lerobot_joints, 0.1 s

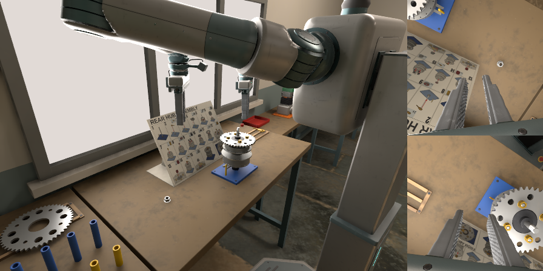R joints 83 24 -88 123 -93 95 67, 444 -51 241, -5 -3 -100, -54 84 0, 42. L joints 120 62 -123 133 96 -76 -69, 440 315 297, 0 0 -100, -70 72 0, 27. Torso joints 869. Base. Camera -228 752 579, 71 -58 -40, -63 -78 1
{"right_j1.pos": 83.0, "right_j2.pos": 23.5, "right_j3.pos": -87.5, "right_j4.pos": 122.9, "right_j5.pos": -92.6, "right_j6.pos": 94.6, "right_j7.pos": 66.5, "right_grip.pos": 33, "left_j1.pos": 120.3, "left_j2.pos": 61.8, "left_j3.pos": -123.1, "left_j4.pos": 133.4, "left_j5.pos": 96.0, "left_j6.pos": -76.1, "left_j7.pos": -68.8, "left_grip.pos": 21, "t1.pos": 868.8, "forward.pos": 0.0, "left.pos": 0.0, "turn_left.pos": 0.0}

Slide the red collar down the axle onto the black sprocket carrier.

{"right_j1.pos": 82.3, "right_j2.pos": 30.8, "right_j3.pos": -89.5, "right_j4.pos": 116.9, "right_j5.pos": -94.8, "right_j6.pos": 94.0, "right_j7.pos": 38.4, "right_grip.pos": 33, "left_j1.pos": 120.3, "left_j2.pos": 61.8, "left_j3.pos": -123.1, "left_j4.pos": 133.4, "left_j5.pos": 96.0, "left_j6.pos": -76.1, "left_j7.pos": -68.9, "left_grip.pos": 21, "t1.pos": 869.1, "forward.pos": -0.1, "left.pos": 0.0, "turn_left.pos": 0.0}
